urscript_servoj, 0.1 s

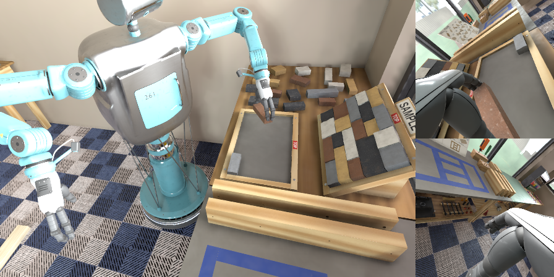R joints 58 111 -60 133 59 -54 66, 380 -475 164, 0 -1 -100, 91 -42 0, 96, tips 15 -12 123, 21 106 124, 4 106 125. L joints 57 89 -67 127 67 -35 17, 425 320 85, 4 -5 -100, -87 48 -6, 96, tips 15 20 119, 22 -113 120, 4 -113 122. Torso joints 260. Base. Camera 919 -395 715, -58 46 -67, 68 72 -10
servoj([1.0168, 1.9436, -1.0481, 2.3227, 1.0258, -0.9359, 1.1554]) # right
rq_move(0) # right
set_thumb([0.015, -0.012, 0.123]) # right
set_index([0.021, 0.106, 0.124]) # right
set_middle([0.004, 0.106, 0.125]) # right
servoj([0.9889, 1.5531, -1.1679, 2.2173, 1.1743, -0.6143, 0.2980]) # left
rq_move(0) # left
set_thumb([0.015, 0.020, 0.119]) # left
set_index([0.022, -0.113, 0.120]) # left
set_middle([0.004, -0.113, 0.122]) # left
set_torso([0.260])
set_base([0.000, 0.000, 0.0000])

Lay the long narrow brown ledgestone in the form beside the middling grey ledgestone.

servoj([1.0169, 1.9443, -1.0485, 2.3222, 1.0266, -0.9345, 1.1547]) # right
servoj([1.0414, 1.4428, -1.1916, 2.2413, 1.1990, -0.6714, 0.2006]) # left
set_thumb([0.015, -0.006, 0.124]) # left
set_index([0.021, -0.095, 0.125]) # left
set_middle([0.005, -0.102, 0.124]) # left
set_base([0.000, 0.000, -0.0001])
